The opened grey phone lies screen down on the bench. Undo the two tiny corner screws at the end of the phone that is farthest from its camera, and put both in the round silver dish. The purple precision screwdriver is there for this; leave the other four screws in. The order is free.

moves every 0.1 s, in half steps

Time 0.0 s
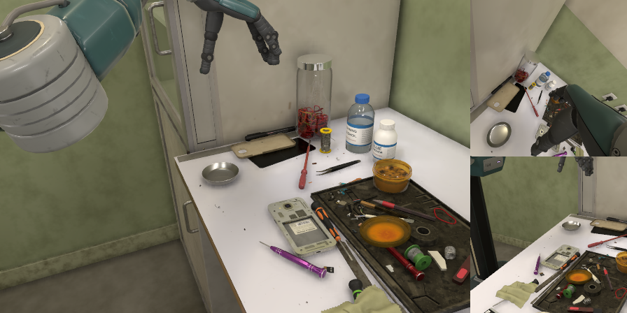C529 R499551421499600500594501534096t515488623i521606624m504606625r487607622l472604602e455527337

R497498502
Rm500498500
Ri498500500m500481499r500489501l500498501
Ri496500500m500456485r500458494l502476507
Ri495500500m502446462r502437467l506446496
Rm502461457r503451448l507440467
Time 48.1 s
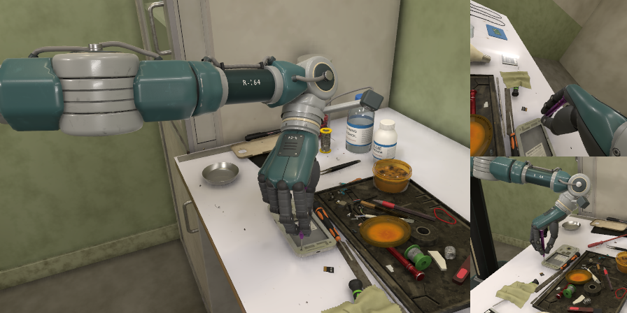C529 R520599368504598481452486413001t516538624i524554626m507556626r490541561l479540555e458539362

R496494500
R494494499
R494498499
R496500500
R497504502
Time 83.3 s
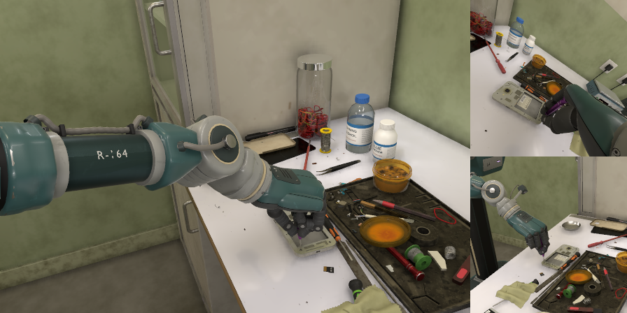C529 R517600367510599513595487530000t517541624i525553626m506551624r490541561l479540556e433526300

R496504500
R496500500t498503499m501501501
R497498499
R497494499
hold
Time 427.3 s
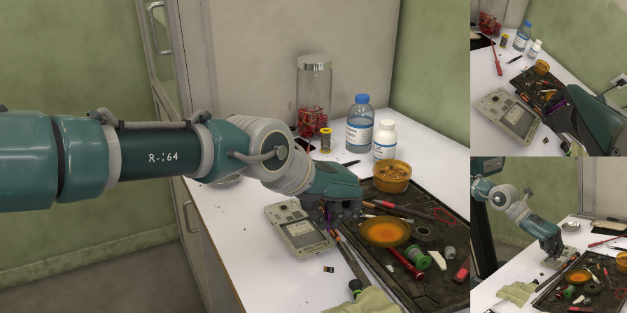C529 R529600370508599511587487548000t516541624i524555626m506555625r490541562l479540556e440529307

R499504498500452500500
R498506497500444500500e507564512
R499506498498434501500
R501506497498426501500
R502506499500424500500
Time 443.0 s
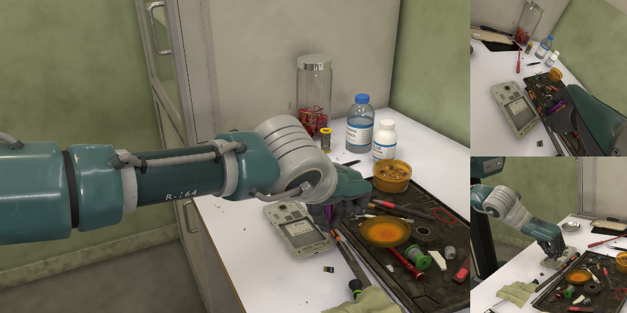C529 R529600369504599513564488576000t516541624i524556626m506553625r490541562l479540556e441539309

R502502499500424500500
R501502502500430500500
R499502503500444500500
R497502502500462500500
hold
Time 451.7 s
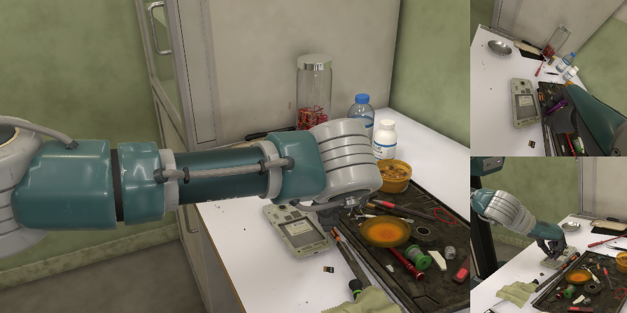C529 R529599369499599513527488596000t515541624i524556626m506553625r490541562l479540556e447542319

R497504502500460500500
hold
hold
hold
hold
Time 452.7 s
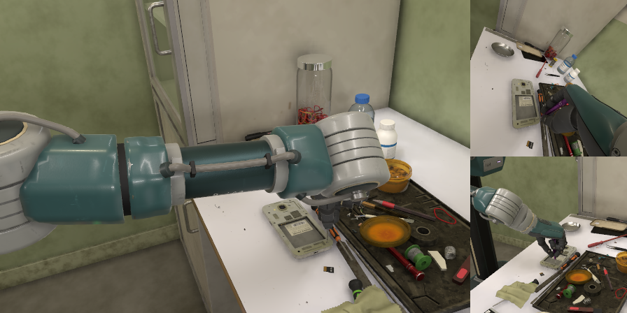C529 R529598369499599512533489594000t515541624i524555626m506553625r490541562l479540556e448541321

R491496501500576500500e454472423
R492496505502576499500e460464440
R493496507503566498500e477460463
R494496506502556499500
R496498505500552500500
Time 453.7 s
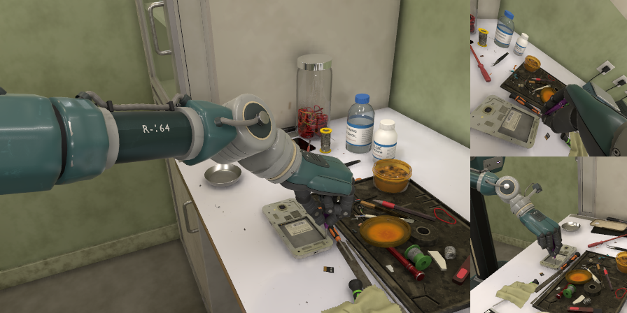C529 R528598371511599507597488520000t515541624i524555626m506553625r490541562l479540556e440526308

R497500507502572499500
R498496508501590497500e536498553
R499496510501602497500
R501496509500608500500
R501498509501610502500e554508612
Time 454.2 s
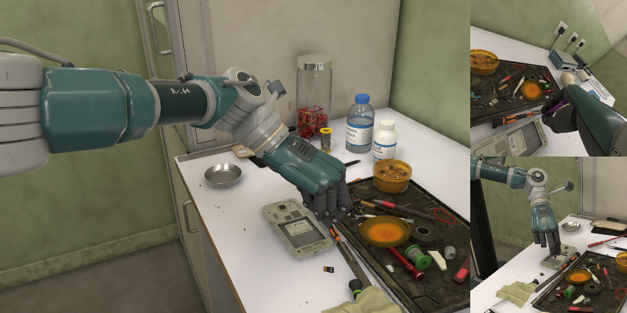C529 R528598372513599498581488443000t515541624i524555626m506553625r490541562l479540556e449527322

R501500506501610502500e550510625
R501498506500608500500
R501500506500604500500
R501500506501588502500
R500500504501568502500
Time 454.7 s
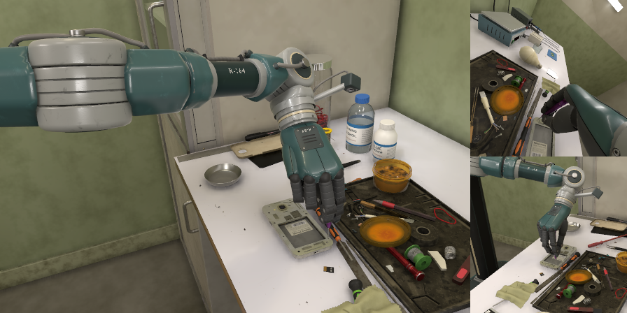C529 R530598372507599489511488401000t515541624i524555626m506553625r490541562l479540556e458532352

hold
R496498500500504500500
R494498499500490500500
hold
R497498502
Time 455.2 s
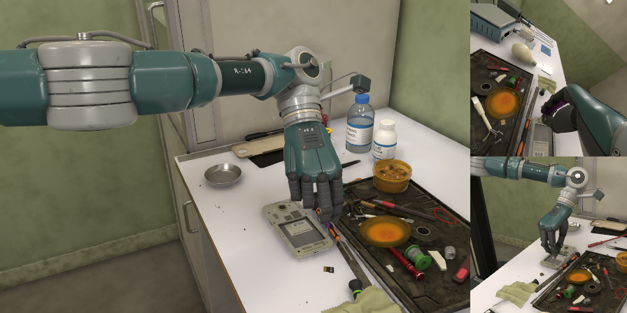C529 R529598372506599488506488401000t515541624i524555626m506553625r490541562l479540556e458534356

hold
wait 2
R497502499
R497506499
R497506499
R497504502
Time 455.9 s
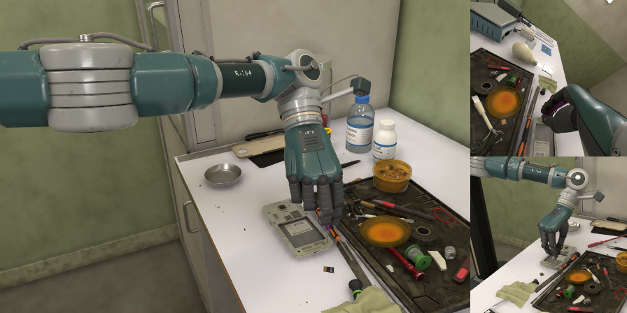C529 R530599372506599488506488401000t515541624i524555626m506553625r490541562l479540556e458535357

R497502502
R496502500
hold
R497500499
hold
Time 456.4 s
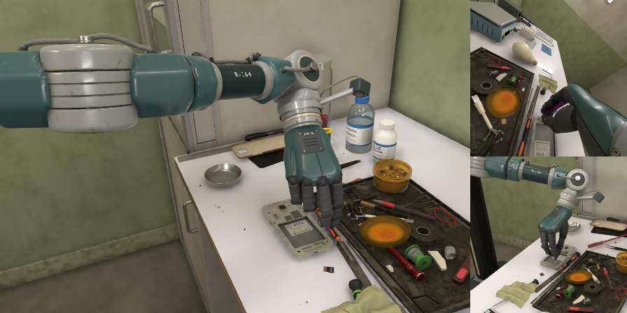C529 R530599372506599488506488401000t515541624i524555626m506553625r490541562l479540556e458535357

hold
hold
R497500502500496500500
R497500502500492500500
R496502500500484500500
R496502500499474498500e500486469
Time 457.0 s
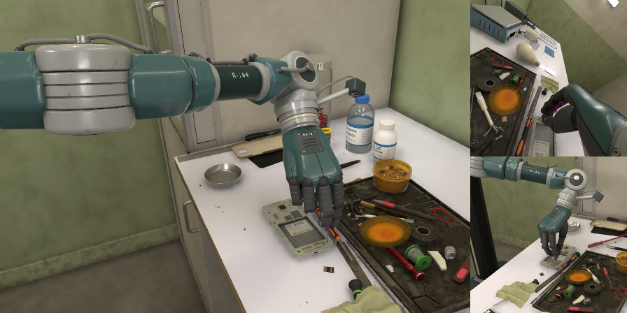C529 R529600372507599489513488402000t515541624i524556626m506553625r490541562l479540556e458534355

R494502499499454498500
R493504497498434501500
R492504495498424501500
R492504495500422500500
R492504495500422500500e471482412
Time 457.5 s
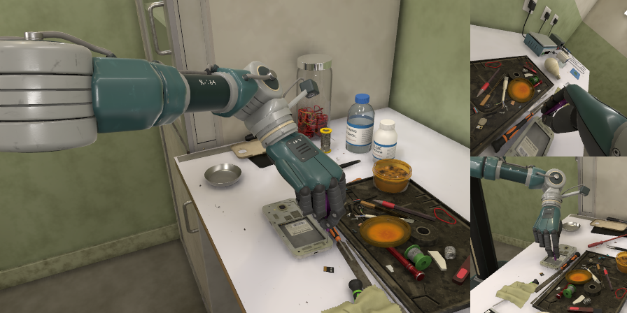C529 R528600372512599494565487425000t515541624i524555626m506553625r490541562l479540556e455529336

R492504495498422501500
R494504494498422501500
R494504494498422501500
R496504493500422500500e460498428
R497504495500422500500
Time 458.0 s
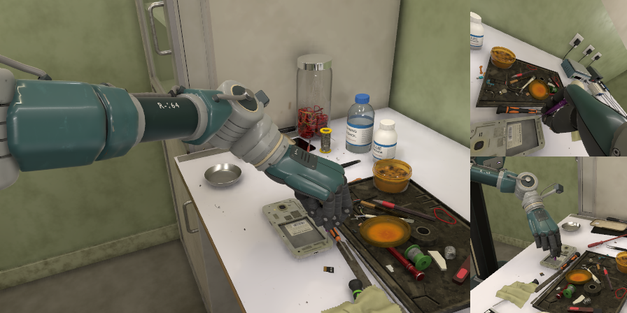C529 R528600371513599502597487481000t515541624i524556626m506553625r490541562l479540556e446527317

R497504495500422500500
R497506495498424501500
R497506495498434501500e486494481
R500504496500446500500e493486493
R500504496500452500500
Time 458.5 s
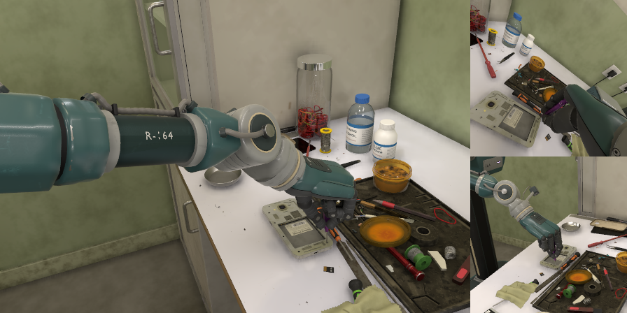C529 R528600370510599509592488536000t515541624i524556626m506553625r490541562l479540556e440525309

R500504496500454500500
R501504497500454500500e499540494
R501504497500454500500
R500506496498448501500
R501506497498438501500e514560522
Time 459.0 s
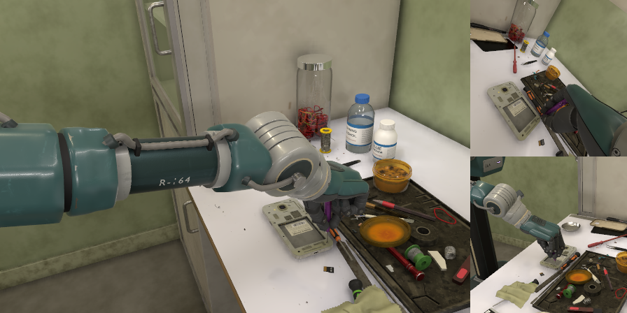C529 R529599369505599511570488571000t515541624i524556626m506553625r490541562l479540556e440532308

R502506499500428500500
R501506497500424500500
R500506500500428500500
R498504501500440500500
R497504502500458500500
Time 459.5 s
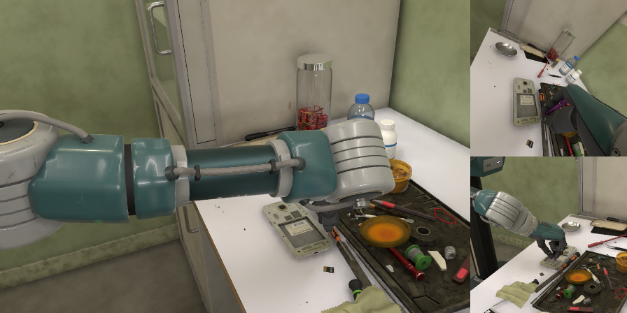C529 R530599369498599513521488597000t515541624i524556626m506553625r490541562l479540556e449542323

R495504503500478500500
R494504501
hold
R496504500498500501500
hold
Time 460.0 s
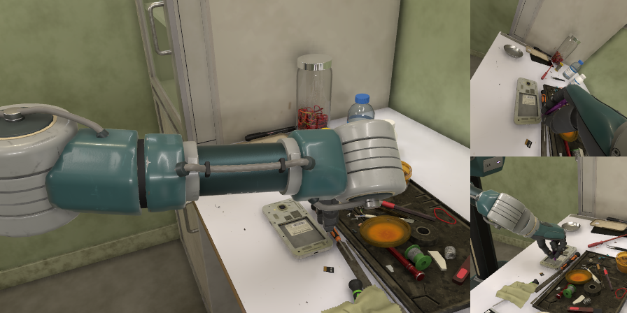C529 R530599369497599513515487598000t515541624i524555626m506553625r490541562l479540556e451543328

hold
R496498500
R497490502498504501500
R496488500498520501500
R494488501499542498500e472484433
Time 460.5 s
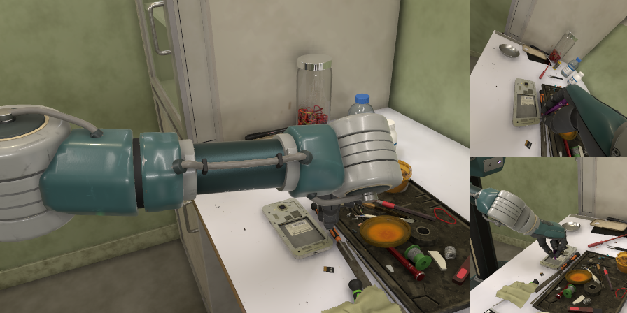C529 R530598369497599512524489596000t515541624i524555626m506553625r490541562l479540556e450542325

R490492499499562498500e456478414
R491496501502576499500e453472421
R493496504502576499500e461462442
R493498507502566499500e475462464
R494496506502556499500
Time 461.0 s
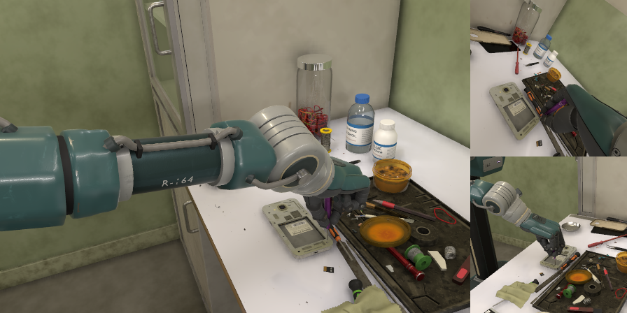C529 R528598370506599511573488567000t515541624i524555626m506553625r490541562l479540556e440533308

R495498503502552499500
R495498503502550499500
R493498504500552500500
R494498506500554500500
R497498507500554500500
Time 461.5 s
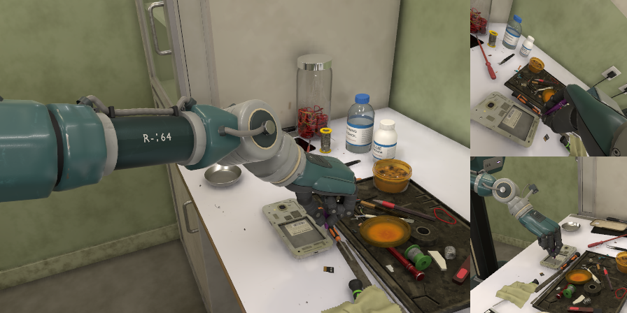C529 R528598370510599508595488529000t515541624i524555626m506553625r490541562l479540556e439527307

R496498505500558500500
R497498507502576499500
R498498508502594499500
R501498509501604497500
R501498509500608500500e556504600
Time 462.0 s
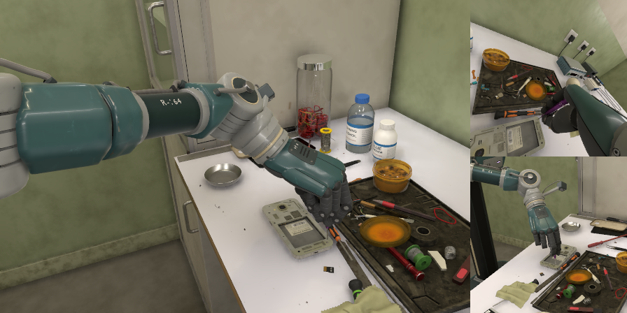C529 R528598371514599500590487458000t515541624i524555626m506553625r490541562l479540556e447529317

R501498509500610500500
R503496508500608500500
R501498506500606500500
R503500505501604502500e529528633
R500500504501588502500
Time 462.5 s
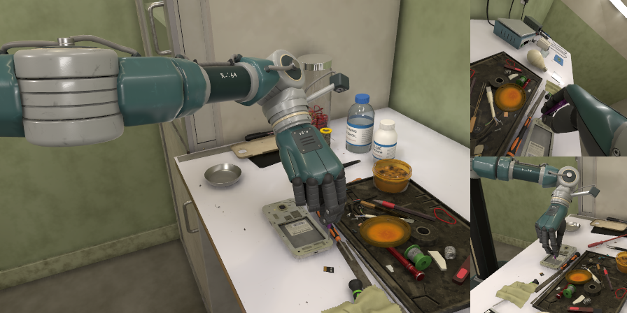C529 R530598372508599489521488403000t515541624i524555626m506553625r490541562l479540556e457533346

R500498504501566502500
R496498500500530500500
R496498500500500500500
hold
R497498499500494500500
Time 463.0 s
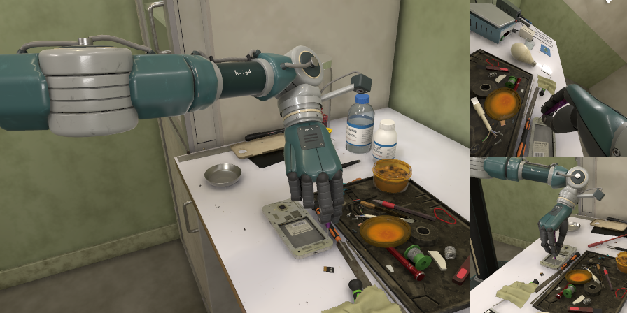C529 R530598372506599488505488401000t515541624i524555626m506553625r490541562l479540556e458535356

hold
hold
hold
R497502502
R497506502
R497506502
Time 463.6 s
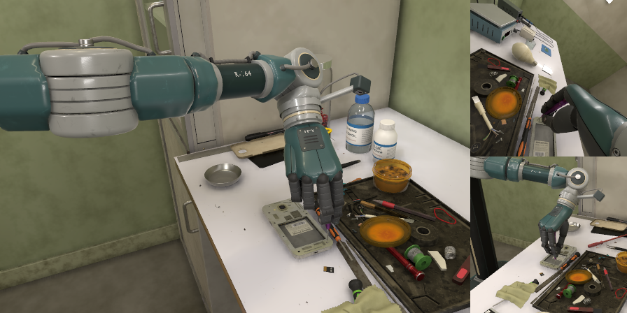C529 R530599372506599488506488401000t515541624i524555626m506553625r490541562l479540556e458536356

R496504500
R496504500
hold
R498500501
R498500501
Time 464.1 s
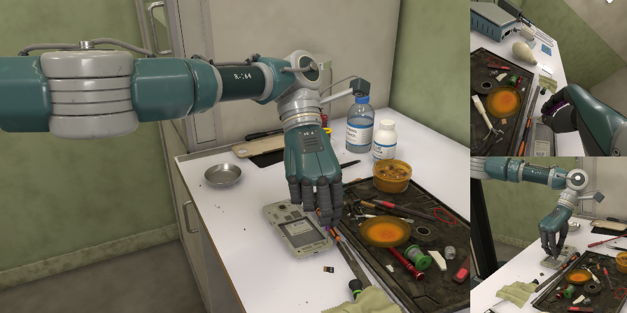C529 R530599372506599488506488401000t515541624i524555626m506553625r490541562l479540556e458536356

hold
hold
R497500499500496500500
R497502499500492500500
R496502500500484500500
R496502500500474500500
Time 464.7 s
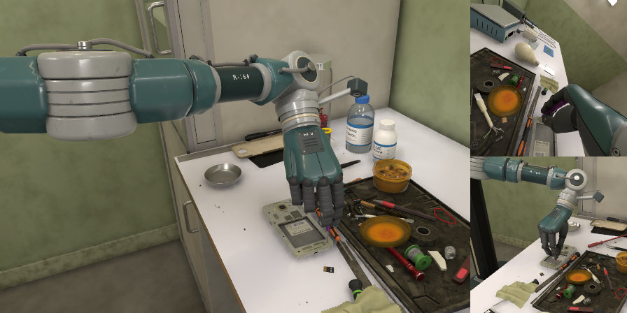C529 R530599372507599489511488401000t515541624i524555626m506553625r490541562l479540556e458536354

R494504499498452501500
R493504497498434501500e488478420
R491504496500424500500
R491504496500424500500
R492504495500424500500
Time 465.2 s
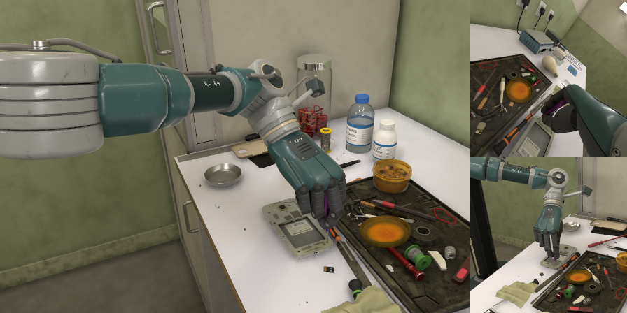C529 R529600372512599493559488421000t515541624i524555626m506553625r490541562l479540556e455531335

R492504495498422501500e467488417
R494504494498422501500e464492421
R494504494500422500500e463496426
R496504493500422500500e462500432
R496504493500422500500e462502439
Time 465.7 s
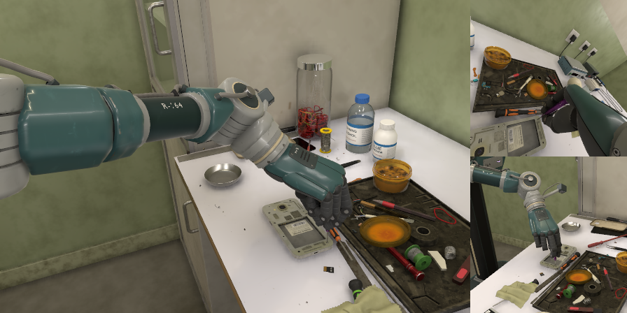C529 R528600371513599502596488474000t515541624i524555626m506553625r490541562l479540556e446529316

R497506495498422501500e467502452
R497506495498424501500
R497506495500432500500e481492477
R498506497500442500500
R500504496500448500500
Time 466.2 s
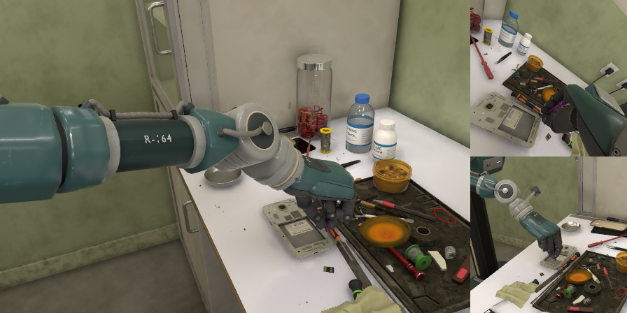C529 R528600370510599509594488533000t515541624i524556626m506553625r490541562l479540556e440528308

R500504496500450500500
R500506496500452500500
R499506498500452500500
R500504500498444501500
R500506500498434501500e518566529
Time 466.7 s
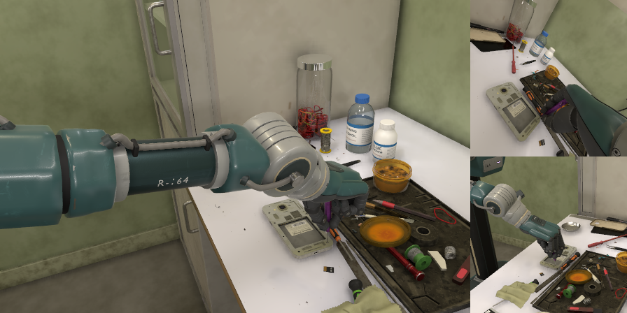C529 R529599369505599512571488569000t515541624i524556626m506553625r490541562l479540556e441534308

R500506500498426501500
R501506497500424500500
R500504500500430500500
R498506501500446500500
R497506502500466500500
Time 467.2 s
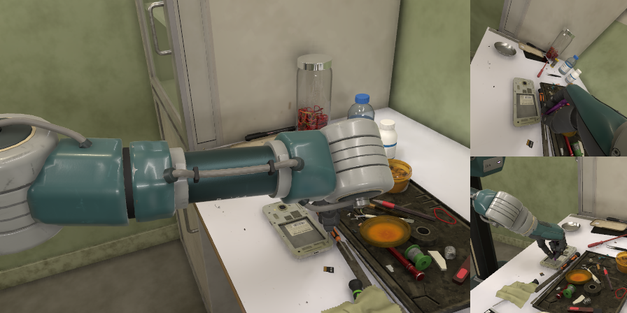C529 R530599369498599513522488597000t515541624i524556626m506553625r490541562l479540556e450543324

R494504501500484500500
hold
R494504501498498501500
hold
hold
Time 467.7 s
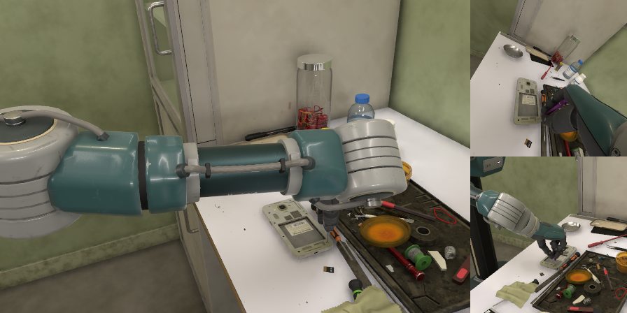C529 R530599369497599513515488598000t515541624i524555626m506553625r490541562l479540556e451544328

R496506500
hold
hold
hold
R496498500
R497490502498504501500
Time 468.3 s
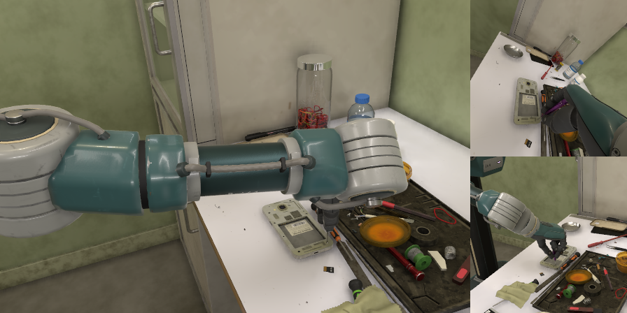C529 R530599369497599513515488598000t515541624i524556626m506553625r490541562l479540556e451544328

R497490502500520500500
R494488501499542498500e468486430
R490492499499564498500e454478411
R489494502499578498500e451468418
R490496504502578499500e462464439
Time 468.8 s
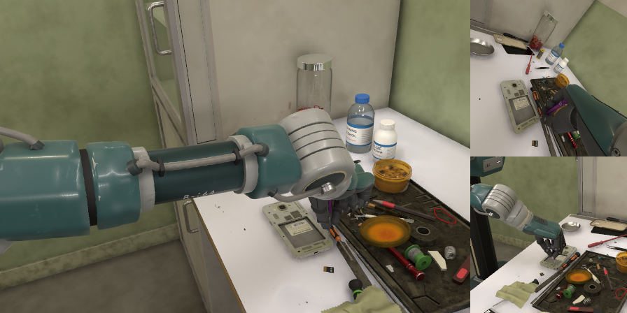C529 R529598369503599511558489581000t515541624i524556626m506553625r490541562l479540556e443539312

R493496507503568498500e478462464
R494498506502558499500
R494496506502552499500
R495498503502552499500
R495498503502554499500e504470507
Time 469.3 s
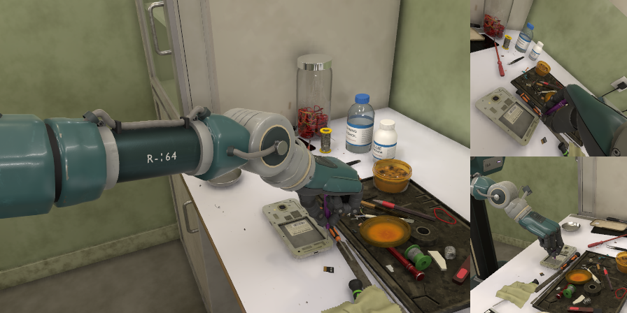C529 R528598370509599510589488544000t515541624i524556626m506553625r490541562l479540556e439530306

R496498505500554500500
R497496507500554500500
R497498507500560500500
R497500507502578499500
R498498508502596499500
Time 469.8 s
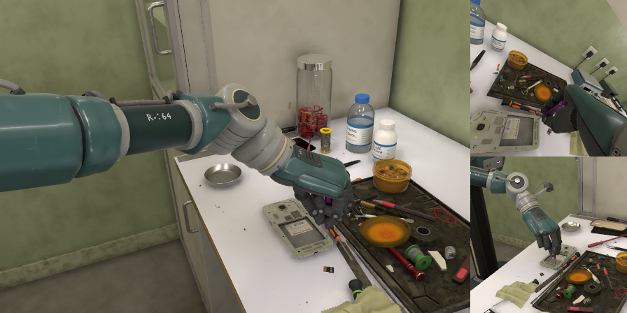C529 R528598371513599504599488489000t515541624i524556626m506553625r490541562l479540556e442528311

R499496510502606499500e554502586
R501496509500608500500e556500604
R501498509500608500500e551504615
R501500506500608500500e547520624
R501496506500606500500
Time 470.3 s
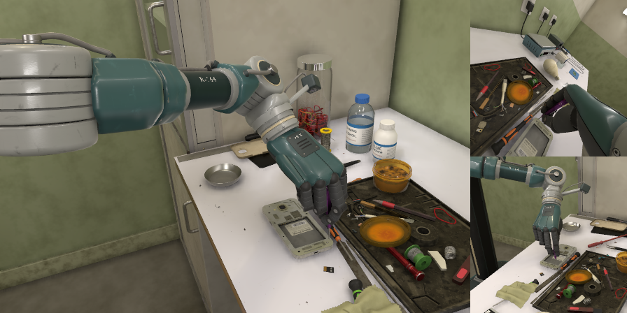C529 R529597372512599492551487415000t515541624i524556626m506553625r490541562l479540556e455530335

R501498506501600502500
R500502504501582502500
R499500503501560502500
R498500501500526500500
R496498500500500500500
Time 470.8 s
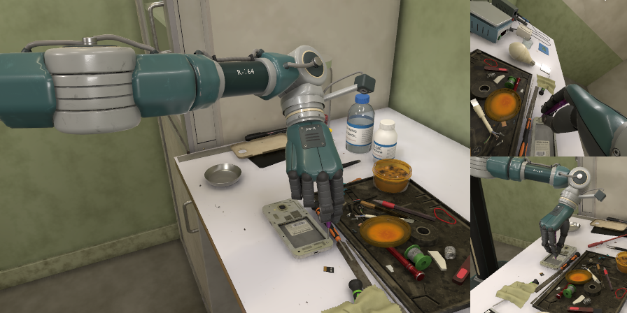C529 R530598373506599488502487401000t515541624i524556626m506553625r490541562l479540556e458536358

R494498499500490500500
hold
hold
hold
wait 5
R498502501
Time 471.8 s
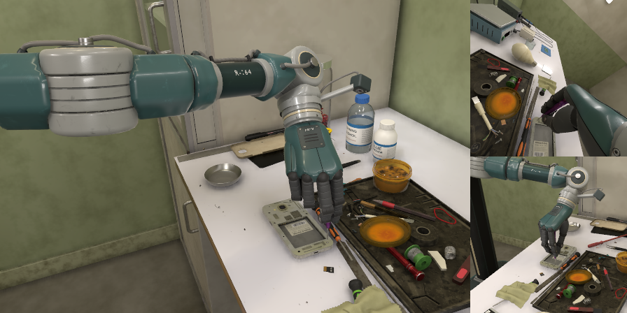C529 R530598372506599488506488401000t515541624i524556626m506553625r490541562l479540556e458535356

R497504499
R496506500
R496504500
R498504501
R498502501
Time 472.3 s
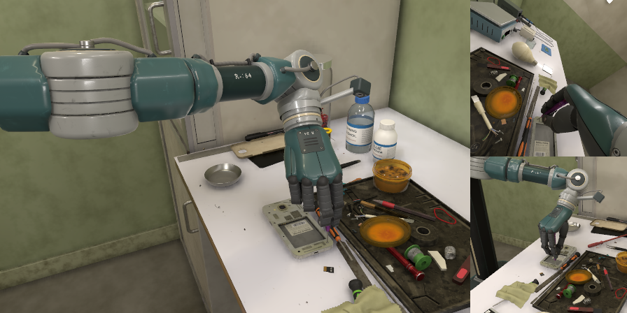C529 R530599372506599488506488401000t515541624i524555626m506553625r490541562l479540556e458536356

hold
hold
hold
hold
hold
hold
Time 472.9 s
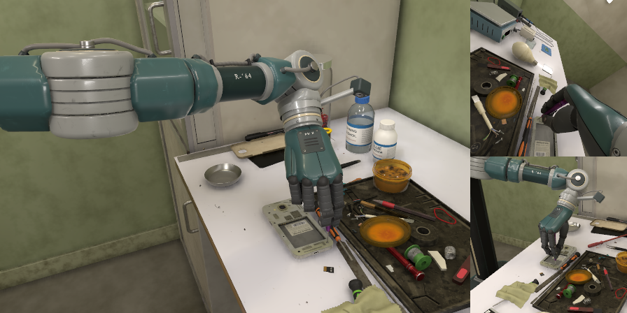C529 R530599372506599488506488401000t515541624i524555626m506553625r490541562l479540556e458536357

R497498502
R497494502
hold
hold
R496498500
R496500500e501498506
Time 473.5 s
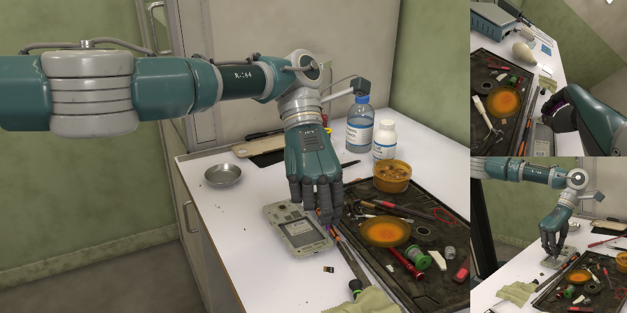C529 R530599372506599488506488401000t515541624i524556626m506553625r490541562l479540556e458536356

R497502499e500496507
hold
hold
R497502502
hold
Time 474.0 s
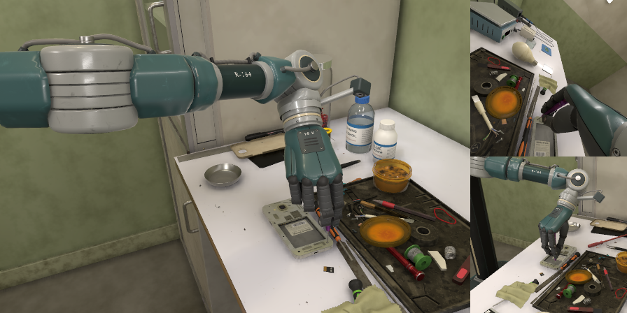C529 R530599372506599488506488401000t515541624i524556626m506553625r490541562l479540556e458535357

hold
hold
hold
R496502500500486500500
R494504499500468500500
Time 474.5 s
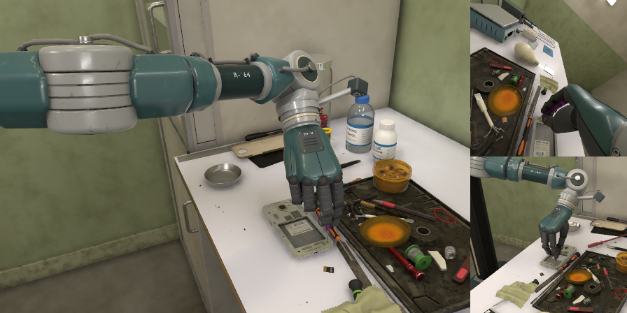C529 R530599372507599488512487401000t515541624i524556626m506553625r490541562l479540556e458535356

R493504497500448500500
R491504496500432500500
R491504496500424500500
R492504495498422501500
R492504495498422501500
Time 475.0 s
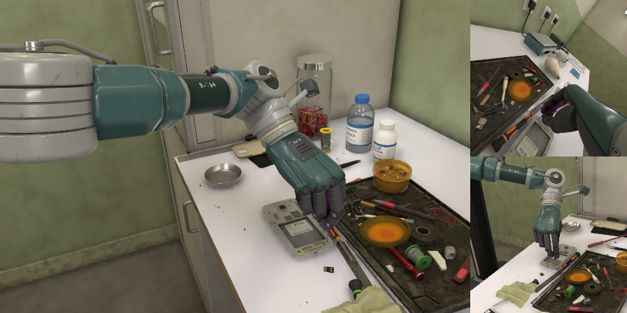C529 R528599372512599494565487425000t515541624i524555626m506553625r490541562l479540556e455531335

R492504495500422500500e468484419
R494504494500422500500e465488422
R494504494500422500500e463494426
R496504493498422501500e463502434
R496504493500422500500e463500441
